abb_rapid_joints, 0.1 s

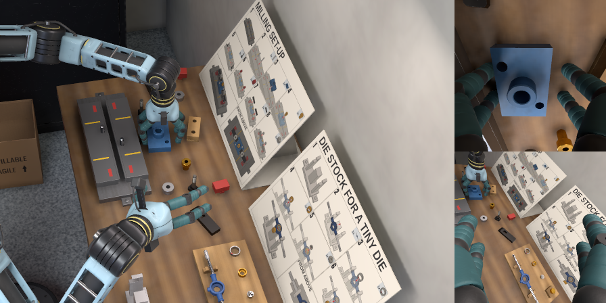R joints 18 33 25 129 -98 91 -132, 465 -247 1198, 63 66 -40, 77 -50 39, 112, tips 19 -66 131, 19 66 131, -19 66 131, -19 -66 131. L joints 56 29 -60 73 -121 92 28, 549 189 877, 0 0 -100, 99 -14 0, 70, tips 19 42 131, 19 -44 131, -19 -44 131, -19 42 131. Torso joints 743. Base. Camera 224 -1083 2387, 24 60 -76, 96 -28 8
T_ROB_R: MoveAbsJ [18.1,33.1,24.6,128.7,-97.9,91.2,-131.9], vmax, fine, tool0;
T_ROB_R: g_MoveTo 111.7;
T_ROB_R: Set_thumb [18.6,-65.8,131.2];
T_ROB_R: Set_index [18.6,65.7,131.2];
T_ROB_R: Set_middle [-18.6,65.7,131.2];
T_ROB_R: Set_ring [-18.6,-65.7,131.2];
T_ROB_L: MoveAbsJ [56.3,29.3,-60.4,73.5,-120.9,91.7,27.7], vmax, fine, tool0;
T_ROB_L: g_MoveTo 69.9;
T_ROB_L: Set_thumb [18.6,41.8,131.4];
T_ROB_L: Set_index [18.6,-44.3,131.4];
T_ROB_L: Set_middle [-18.6,-43.9,131.2];
T_ROB_L: Set_ring [-18.6,42.1,131.3];
Set_torso [742.9];
Set_base [0.0,0.0,0.0];

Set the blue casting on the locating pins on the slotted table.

T_ROB_R: MoveAbsJ [18.1,33.1,24.6,128.6,-97.9,91.2,-131.9], vmax, fine, tool0;
T_ROB_L: MoveAbsJ [56.4,29.2,-60.4,73.3,-120.9,91.6,27.7], vmax, fine, tool0;
T_ROB_L: g_MoveTo 60.0;
T_ROB_L: Set_thumb [18.6,30.8,131.4];
T_ROB_L: Set_index [18.6,-47.3,131.4];
T_ROB_L: Set_middle [-18.6,-46.9,131.2];
T_ROB_L: Set_ring [-18.6,31.1,131.3];
Set_base [-0.1,0.2,0.0];
